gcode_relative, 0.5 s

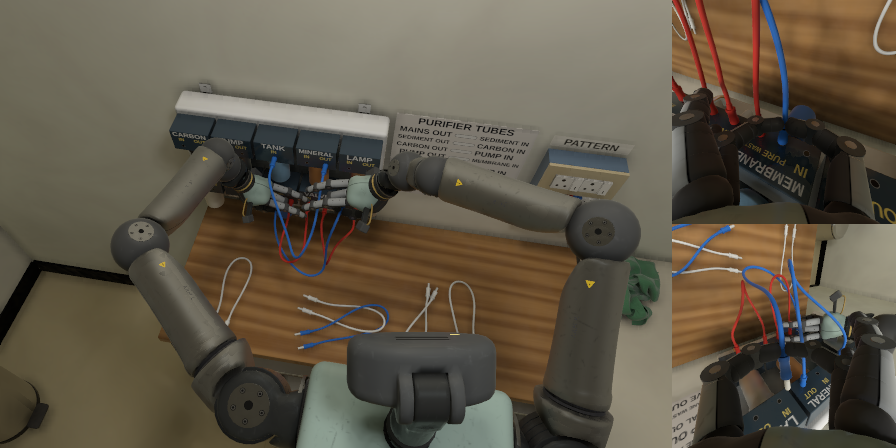R 534 178 392, 8 58 -81, -9 82 57, 2, tips 0 -12 129, 23 78 145, 0 8 130, -23 78 145. L 633 358 217, 16 -43 -89, 4 90 -43, 0, tips 0 11 130, 23 -84 142, 0 -7 132, -23 -83 142. Base. Camera -131 87 1329, 56 8 -83, 16 -99 2

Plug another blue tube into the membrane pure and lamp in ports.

T1 G91 G1 X0.3 Y-0.1 Z-0.2 A0.0 B0.0 C0.0 S0.0
T2 G91 G1 X4.2 Y3.1 Z6.0 A0.0 B0.0 C0.0 S0.0
T2 M100 (thumb) 0.0 -3.0 -3.2
T2 M100 (index) 0.0 2.5 1.1
T2 M100 (middle) 0.0 3.2 -4.5
T2 M100 (ring) 0.0 3.3 1.5
